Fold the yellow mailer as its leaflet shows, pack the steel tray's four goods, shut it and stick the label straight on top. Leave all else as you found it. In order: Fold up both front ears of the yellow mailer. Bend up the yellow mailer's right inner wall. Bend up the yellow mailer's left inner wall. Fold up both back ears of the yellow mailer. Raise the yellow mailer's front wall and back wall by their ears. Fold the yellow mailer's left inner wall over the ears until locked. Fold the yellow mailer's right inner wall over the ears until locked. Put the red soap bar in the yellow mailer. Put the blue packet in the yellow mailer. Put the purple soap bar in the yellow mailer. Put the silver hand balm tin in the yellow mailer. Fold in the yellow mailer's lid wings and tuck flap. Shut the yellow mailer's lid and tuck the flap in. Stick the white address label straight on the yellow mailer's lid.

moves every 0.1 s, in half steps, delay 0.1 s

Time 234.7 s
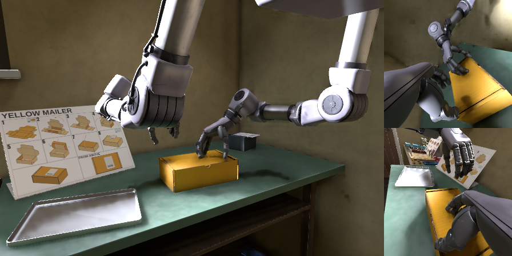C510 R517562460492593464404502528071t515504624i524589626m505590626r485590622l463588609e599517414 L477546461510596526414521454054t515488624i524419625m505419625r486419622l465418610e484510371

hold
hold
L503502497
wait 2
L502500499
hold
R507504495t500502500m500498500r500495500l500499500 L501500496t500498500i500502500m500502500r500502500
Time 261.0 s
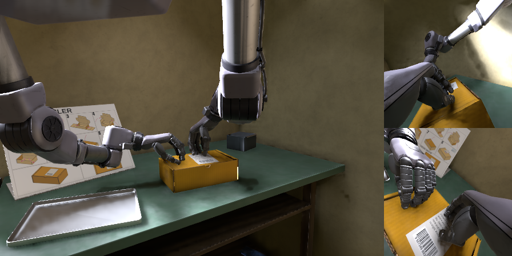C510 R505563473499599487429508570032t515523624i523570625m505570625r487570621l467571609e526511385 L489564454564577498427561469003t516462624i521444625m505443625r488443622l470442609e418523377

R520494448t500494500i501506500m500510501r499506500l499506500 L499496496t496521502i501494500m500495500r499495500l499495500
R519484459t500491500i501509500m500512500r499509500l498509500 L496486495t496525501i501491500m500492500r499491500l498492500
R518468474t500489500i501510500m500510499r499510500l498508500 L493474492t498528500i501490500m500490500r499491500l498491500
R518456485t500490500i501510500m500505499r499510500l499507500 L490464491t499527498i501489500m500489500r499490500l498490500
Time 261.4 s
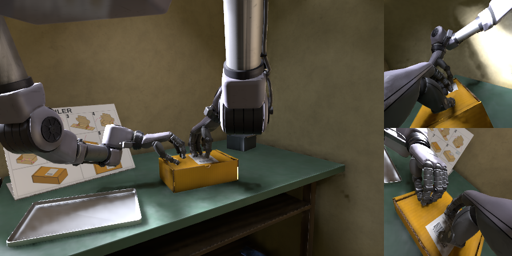C510 R508562463499599487429508570045t515518624i523576625m505582626r487576622l466577610e527516375 L489562453564577498427561469018t514471625i522438625m505439625r488438622l469437609e418523376

R520454491m500501499 L489456487t500522497i501489500m500489500r499489500l498490500
R521454493m500499500l499504500 L488450485t502503499i501489500m500489500r499489500l498491500
R521454493m500499500 L485450482t502492501i501492500m500491500r499491500l499493500
R521456493 L483452483t502488501l499495500
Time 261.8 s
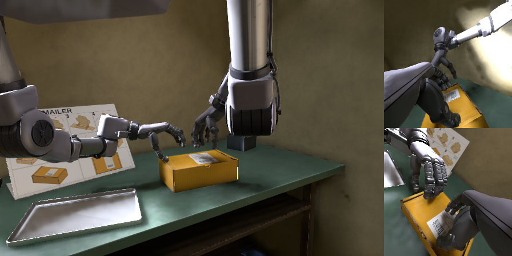C510 R512552461499599487429508570062t515509624i524585625m505586625r486586622l464584610e531516374 L486553450564577498426560469059t513499623i523424625m505425625r487425622l466424609e416525372

R521458495 L483456483
R523456494 L486458484
R521456495 L489468487
R519462493 L493478492
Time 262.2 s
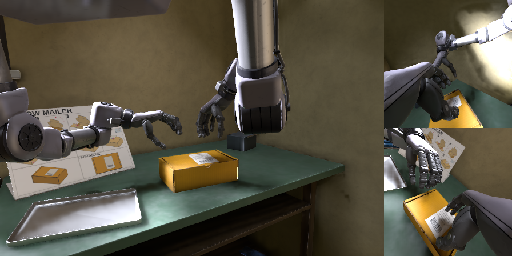C510 R516542459499599487429508570062t515508624i524585625m505586625r486586622l464586610e536515375 L483543447563577499426560469052t515487624i523420625m505419625r486420622l465420609e413525368

R511476496 L494488496
L497496499
hold
R500500500
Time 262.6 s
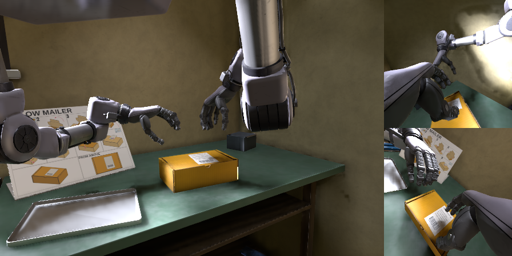C510 R519537458499599487429508570062t515508624i524585625m505586625r486586622l464586610e539514375 L481540445564577498426560469052t515487624i523420625m505419625r486420622l465420609e411525367

hold
hold
hold
hold
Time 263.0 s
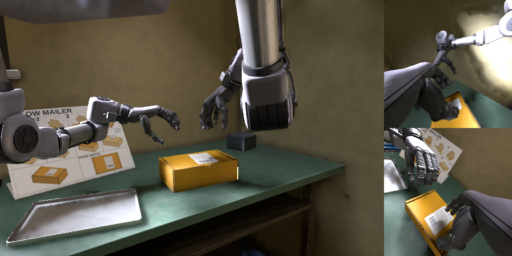C510 R519537458499599487429508570062t515508624i524585625m505586625r486586622l464586610e539514376 L481540445564577498426560469052t515487624i523420625m505419625r486420622l465420609e411525367

hold
hold
hold
hold
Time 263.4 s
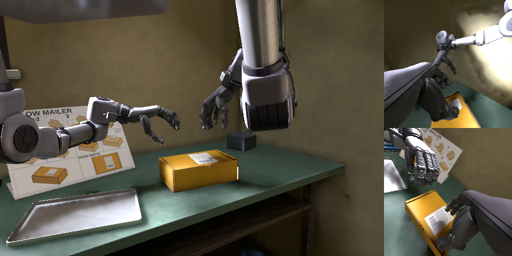C510 R519537458499599487429508570062t515508624i524585625m505586625r486586622l464586610e539514376 L481540446564577498426560469052t515487624i523420625m505419625r486420622l465420609e411525367

done
